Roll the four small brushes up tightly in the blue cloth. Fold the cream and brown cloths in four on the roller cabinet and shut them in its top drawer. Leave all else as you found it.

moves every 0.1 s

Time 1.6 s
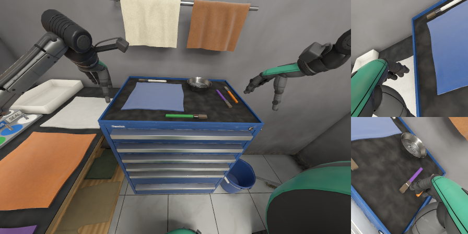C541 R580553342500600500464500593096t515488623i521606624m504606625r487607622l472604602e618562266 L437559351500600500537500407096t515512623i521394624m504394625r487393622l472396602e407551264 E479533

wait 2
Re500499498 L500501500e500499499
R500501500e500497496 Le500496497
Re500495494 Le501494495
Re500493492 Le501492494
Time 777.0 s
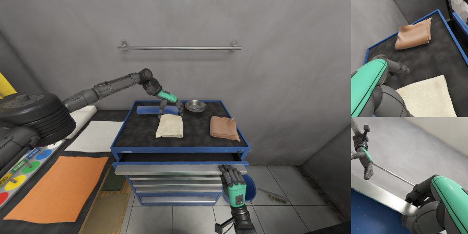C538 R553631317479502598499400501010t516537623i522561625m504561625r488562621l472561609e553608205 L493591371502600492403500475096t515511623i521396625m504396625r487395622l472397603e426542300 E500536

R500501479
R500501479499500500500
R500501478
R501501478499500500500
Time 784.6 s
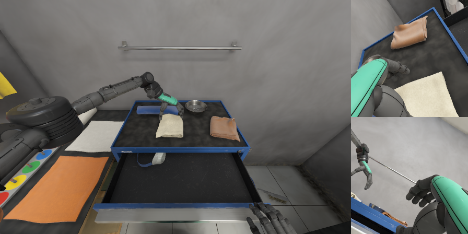C538 R558613275478529593495404528049t515515624i521579625m504579625r488580621l472582609e540573167 L493596372502600492402500480096t515510623i521397625m504397625r487396622l472398603e429544301 E500536

R505495529e528512502 L502502501
R505496529499500499500e528512504 L501502501
R504495530499500499500e529513506 L500502500500501500500
R503494531498500499500e525515509 L500502500
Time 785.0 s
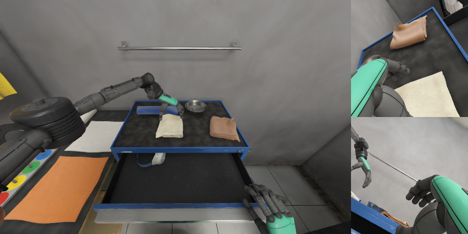C538 R560612287477530592493405530049t515515624i521579625m504579625r488580621l472582609e552579168 L493597372502600491402500480096t515510623i521397625m504397625r487396622l472398603e430545301 E500536

R503493533497500499500e513518512 L500502500500501500500
R503491537496500499500e506521516 L500502501
R502490539495500498500e505522519 L500502501500501500500
R502489540495499498500 L501502500
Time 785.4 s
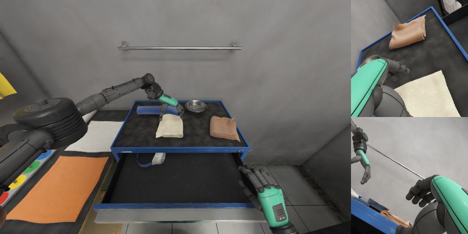C538 R561609302477536590491407535049t515515624i521579625m504579625r488580621l472582609e557587174 L494598373502600491402500482096t515510623i521397625m504397625r487396622l472398603e431545301 E500536

R502489540495500498500 L501502500500501500500
R502488540495500499500
R502488540494500499500 L500502500500501500500
R502488540493498498500 L500502501
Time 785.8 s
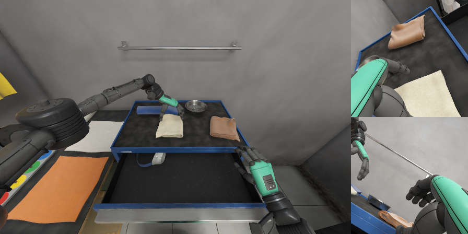C538 R562604319477543587489410542049t515515624i521579625m504579625r488580621l472582609e567594184 L494599373501600491401500483096t515510623i521397625m504397625r487396622l472398603e432546302 E500536

R503488540491496496500e560505535 L500502501500501500500
R504488540490495496500e571494542 L501502500
R505487541490494496500e578481549 L501502500
R505487541490494496500 L501502501500501500500
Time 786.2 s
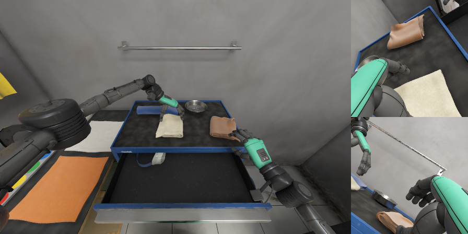C538 R563600335473556579481417552049t515515624i521579625m504579625r488580621l472582609e594593200 L494599373501600492401500483096t515510623i521397625m504397625r487396622l472398603e433546302 E500536

R505487540489494496500 L500503501
R504488539489495496500 L500503500500501500500
R504488538489494496500 L499502500
R503491531491494496500
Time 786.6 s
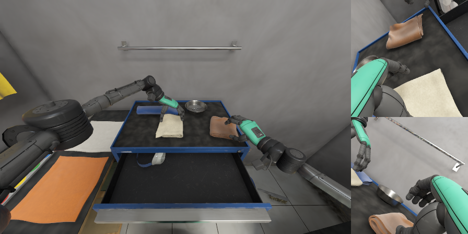C538 R564595350470568567472426562049t515515624i521579625m504579625r488580621l472582609e619573225 L494601373501600492401500485096t515510623i521397625m504397625r487396622l472398603e434547302 E500536

R502493523492494495500 L500501500500501500500
R502495516493494495500 L500501500
R502495512494495496500
R502497507495495497500 L500500500
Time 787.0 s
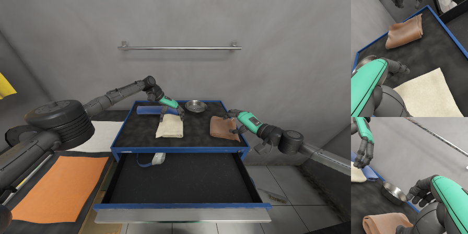C538 R565594357469575559464434566049t515515624i521579625m504579625r488580621l472582609e625557239 L494601373501600492401500485096t515510623i521397625m504397625r487396622l472398603e435547302 E500536

R502498505495496497500
R501499505496496496500 L500501500
R501498505496496496500
R501498505496495496500e500487510 L500501500
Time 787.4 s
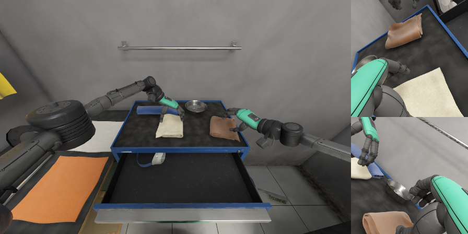C538 R566593358470580552457440567049t515515624i521579625m504579625r488580621l472582609e626548244 L494601373501600492401500486096t515510623i521397625m504397625r487396622l472398603e435547302 E500536

R503497507494494495500e498489514 L500500500500501500500
R502499508492493494500 L500501500
R502496511491492493500
R503498512490490492500 L500502500
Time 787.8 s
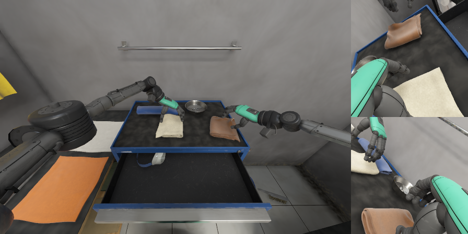C538 R567593362472587540445451568049t515515624i521579625m504579625r488580621l472582609e625545250 L494602373501600491401500486096t515510623i521397625m504397625r487396622l472398603e436547302 E500536

R502497513489489491500 L500502501500501500500
R502497514489489491500 L500503501
R502497513489489491500 L500502501500501500500
R501498512490488492500 L500502500
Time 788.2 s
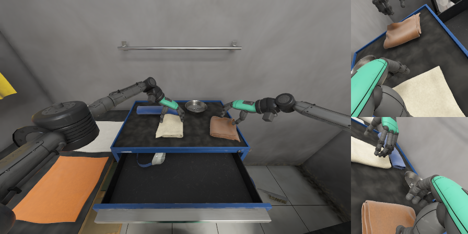C538 R568592366478595522430469564049t515515624i521579625m504579625r488580621l472582609e621545261 L494603374501600491401500488096t515510623i521397625m504397625r487396622l472398603e437548302 E500536

R500499510491487492500 L501501500
R499501508492486492500 L500502500500501500500
R499503506493485492500 L500502500
R498504505494485493500 L500502500500501500500
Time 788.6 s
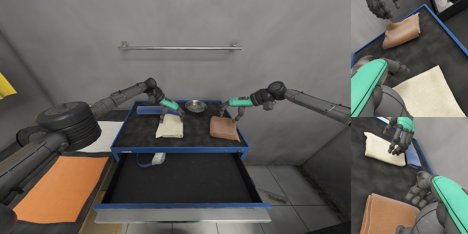C538 R568593369485599507416483551049t515515624i521579625m504579625r488580621l472582609e613545273 L494604374501600491401500489096t515510623i521397625m504397625r487396622l472398603e439548302 E500536

R498504504494485493500 L500502501
R497504504493485493500 L500502501
R497504504493485493500 L500502500500501500500
R497504505493485493500 L500502500
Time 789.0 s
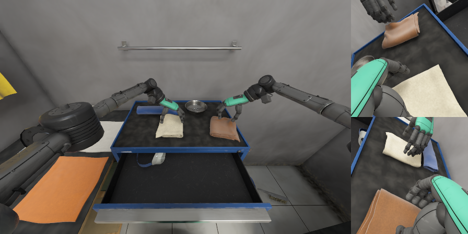C538 R567595370493600496406495533049t515515624i521579625m504579625r488580621l472582609e604544284 L494605374501600491401500490096t515510623i521397625m504397625r487396622l472398603e440548302 E500536

R498504503495488494500
R499502501497493497500 L500501500
R500500500
hold
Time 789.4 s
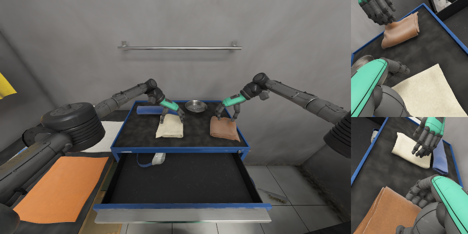C538 R567596370498600491403500524049t515515624i521579625m504579625r488580621l472582609e596544290 L494605374501600491401500490096t515510623i521397625m504397625r487396622l472398603e441549302 E500536

hold
L499502500t500498501i500502501m500502500r500503500l500500501
L499505500
L499507500m500502500l500501501
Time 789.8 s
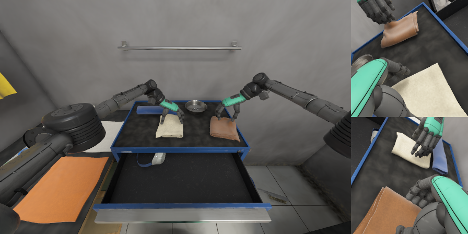C538 R567596370498600491403500525049t515515624i521579625m504579625r488580621l472582609e596544290 L494607374501600491401500490095t515508624i521398626m504398625r487399621l472398603e441549302 E500536

L499507500l500502501
L499507500t500499500
L499507500
L499507499
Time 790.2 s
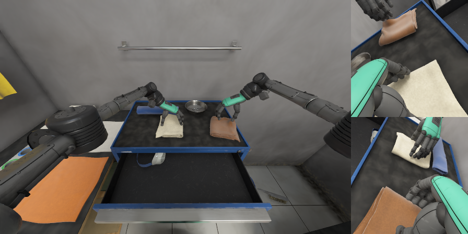C538 R567596370498600492403500525049t515515624i521579625m504579625r488580621l472582609e596544290 L494610374501600491401500490093t515507624i521399626m504399625r487399621l472400604e442550302 E500536

L499507499
hold
L500501500
hold
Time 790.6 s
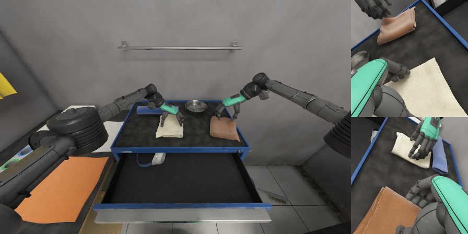C538 R567596370498600492403500525049t515515624i521579625m504579625r488580621l472582609e596544290 L493611374501600491401500490093t515507624i521399626m504399625r487399621l472400604e442551302 E500536

hold
L500500500
L500501500
L500503499
L500504499
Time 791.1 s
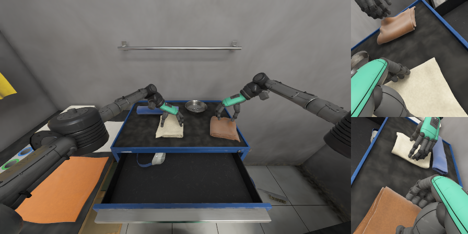C538 R567596370498600492403500525049t515515624i521579625m504579625r488580621l472582609e596544290 L494612374501600491401500490093t515507624i521399626m504399625r487399621l472400604e443552302 E500536

L500504499
L500503500
L500503500
hold
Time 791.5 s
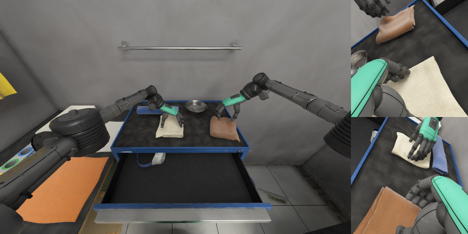C538 R567596370498600492403500525049t515515624i521579625m504579625r488580621l472582609e596544290 L494613374501600491401500490093t515507624i521399626m504399625r487399621l472400604e443552302 E500536

hold
L499501500
Li500500499
hold
L500501499t500495500i500502499m500505500r500505500
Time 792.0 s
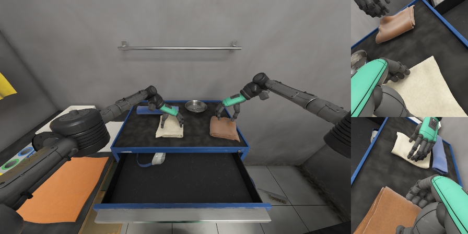C538 R567596370498600492403500525049t515515624i521579625m504579625r488580621l472582609e596544290 L493613374501600492401500490093t515507624i521399625m504399625r487399621l472400604e443552302 E500536

L500502499i500506500
L500503500t500495500i500507500m500505500r500505500
L500503500t500495500i500507500m500505500r500506500
Lt500494500i500507500m500505500r500506500
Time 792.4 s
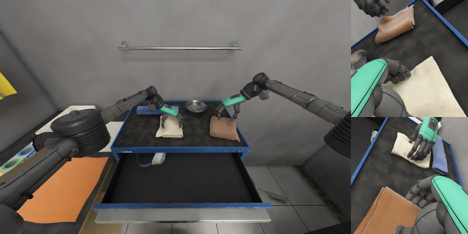C538 R567596370498600492403500525049t515515624i521579625m504579625r488580621l472582609e596544290 L494614374501600492401500490081t515502624i521406625m504405625r487405621l472400604e444553302 E500536

Lt500494500i500507500m500505500r500506500l500497498
L499503500t500494500i500507500m500505500r500506500l500496498
Lt500494500i500507500m500505500r500506500
L499503499t500494500i500507500m500505500r500506500
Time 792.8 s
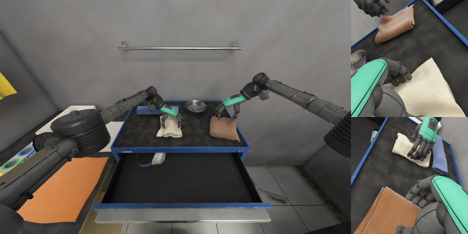C538 R567596370498600492403500525049t515515624i521579625m504579625r488580621l472582609e596544290 L494614374501600492401500490069t515496624i521414625m504412625r488412621l472395602e444553302 E500536

Lt500494501i500507501m500505501r500506501
L499504500t500494501i500506501m500505501r500506501
L500504500t500495500i500506500m500505500r500505500
Lt500497500i500505500m500505500r500505500
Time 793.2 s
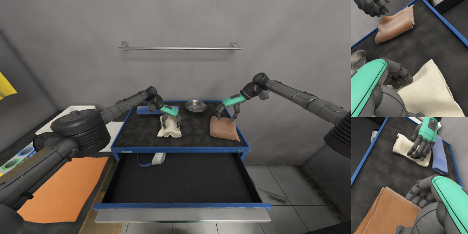C538 R567596371498600492403500525049t515515624i521579625m504579625r488580621l472582609e596544290 L494614374501600492400500490058t515492625i521420625m504418625r488417622l472396602e444553302 E500536

Lt500497500i500505500m500505500r500505500
Lt500496500i500505500m500504501r500505500
Li500505500m500504501r500505500
Li500506500m500504501r500505500
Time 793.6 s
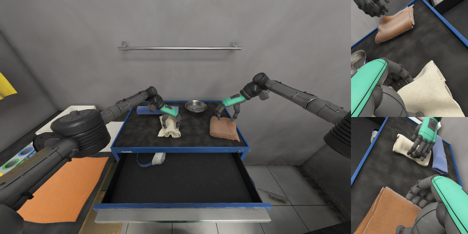C538 R567596370498600492403500525049t515515624i521579625m504579625r488580621l472582609e596544290 L494614374501600492400500490052t515490624i521425626m504423625r488422622l472396602e444553302 E500536

Lt500495500i500505500m500505500r500505500
Li500506500m500505500r500505500
Lt500495500i500506500m500505500r500505500
Lt500495500i500506500m500505500r500505500
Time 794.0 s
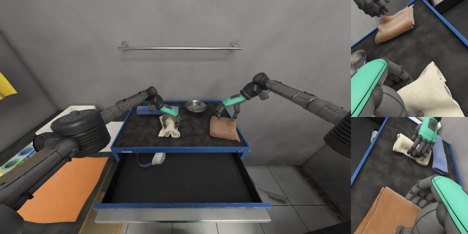C538 R567596370498600492403500525049t515515624i521579625m504579625r488580621l472582609e596544290 L494614374501600492400500490043t515488624i521431626m504429625r488427622l472396602e443553302 E500536

Li500507499m500504500r500505500
Lt500495500i500507499m500504500r500505500
Lt500495500i500507500m500504501r500505500
Lm500504501r500505500
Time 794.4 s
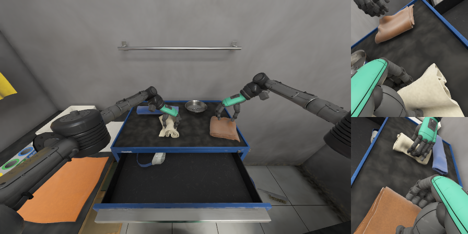C538 R567596370498600492403500525049t515515624i521579625m504579625r488580621l472582609e596544290 L494614374501600492401500490036t515486625i521437626m504434625r488433622l472396602e444553302 E500536

Lt500495500i500506500m500504501r500505500
Lt500495500i500508499m500505500r499505500
Lt500494500i500508499m500505500r499505500
Li499508499m500505500r500505500
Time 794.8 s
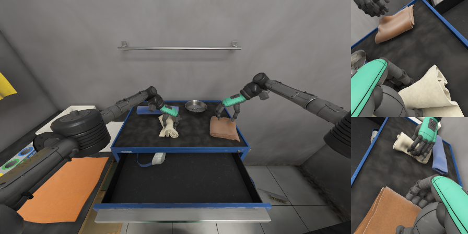C538 R567596370498600492403500525049t515515624i521579625m504579625r488580621l472582609e596544290 L494614374501600492401500490029t515485625i522442626m504440625r487439622l472396602e444553302 E500536

Lt500498499i499508499m500504500r500505500
Li499508499m500504500r500505500
Li500508498m500504500r500505500
Lt501498500i500508498m500504500r500506500
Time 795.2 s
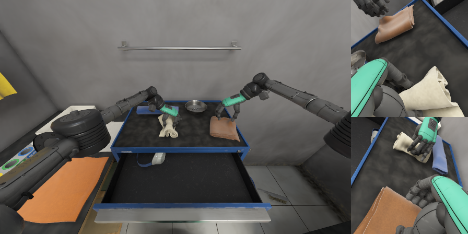C538 R567596370498600492403500525049t515515624i521579625m504579625r488580621l472582609e596544290 L494614374501600492400500490026t514487624i521448626m504445625r487444622l472396602e444553302 E500536

Li500503499m500504500r500506500
Lm500504500r500506500
Lm500504500r500506499
Lm500504500r500505499
